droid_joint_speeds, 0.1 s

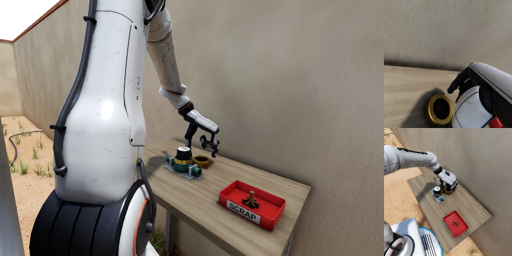R joints -44 9 111 -62 68 79, 523 276 826, -1 -1 -100, 86 -52 0, 55, tips 21 14 177, 21 119 178, 9 61 105, -14 57 94, -31 56 84. Torso joints 328. Camera 6 -232 1099, 65 73 -22, 76 -65 6

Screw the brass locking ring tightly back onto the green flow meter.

[-0.01, 0.08, 0.06, -0.03, -0.12, 0.16, 0.64, 0.001, 0.020, 0.000, 0.000, -0.018, 0.000, 0.000, 0.000, 0.000, 0.000, 0.000, 0.000, 0.000, 0.000, 0.000, 0.000]
